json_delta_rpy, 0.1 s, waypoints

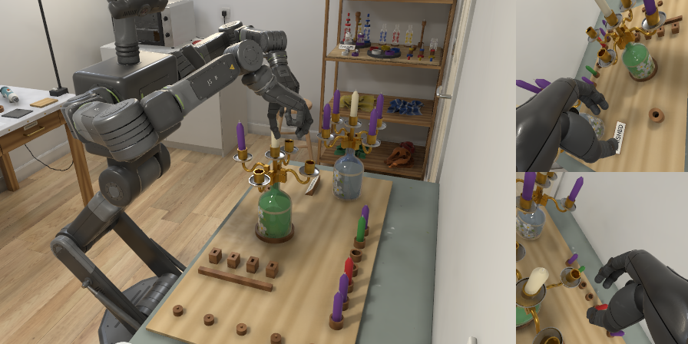R 509 -80 1132, 2 1 -100, 86 50 2, 38, tips 15 20 125, 24 73 126, 6 73 125, -10 40 64, -22 39 58. L 378 257 1057, 0 0 -100, -64 77 0, 45, tips 15 -16 124, 24 -76 125, 6 -77 125, -10 -40 66, -22 -39 59. Base. Camera 805 -1046 1571, -32 82 -48, 93 36 -2

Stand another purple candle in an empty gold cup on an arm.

{"right": {"position": {"x": 41.5, "y": -47.2, "z": -49.1}, "rotation": {"roll": -0.2, "pitch": 0.3, "yaw": -0.4}, "grip": 0.40, "thumb": {"thumb_x": 0.2, "thumb_y": -0.5, "thumb_z": 0.0}, "index": {"index_x": 0.0, "index_y": 0.1, "index_z": 0.0}, "middle": {"middle_x": 0.0, "middle_y": 0.6, "middle_z": 0.0}, "ring": {"ring_x": 0.0, "ring_y": -0.1, "ring_z": 1.6}, "little": {"little_x": 0.1, "little_y": 0.0, "little_z": 1.1}}, "left": {"position": {"x": 0.1, "y": 1.3, "z": -0.2}, "rotation": {"roll": -0.1, "pitch": 0.0, "yaw": -0.5}, "thumb": {"thumb_x": 0.2, "thumb_y": 0.0, "thumb_z": 0.0}, "index": {"index_x": 0.0, "index_y": 0.2, "index_z": -0.1}, "middle": {"middle_x": 0.0, "middle_y": -0.2, "middle_z": 0.0}, "ring": {"ring_x": 0.0, "ring_y": 0.1, "ring_z": -0.6}, "little": {"little_x": 0.7, "little_y": 0.1, "little_z": -0.4}}, "base": {"forward": 0.0, "left": 0.6, "turn_left": 0.0}}
